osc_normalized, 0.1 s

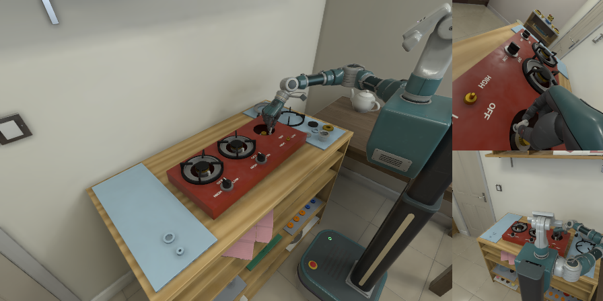R 541 25 947, 4 9 -100, 9 99 9, 0, tips 16 37 124, 16 59 126, 6 45 62, -10 43 56, -22 42 51. Base. Camera 15 862 1558, 57 -55 -61, -72 -69 -4

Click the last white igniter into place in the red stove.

[0.000, 0.000, -0.013, 0.000, 0.000, 0.000, 1.00, 0.000, 0.000, 0.000, 0.000, 0.000, 0.000, 0.000, 0.000, 0.000, 0.000, 0.000, 0.000, 0.000, 0.000, 0.000, 0.000, 0.000, 0.000]
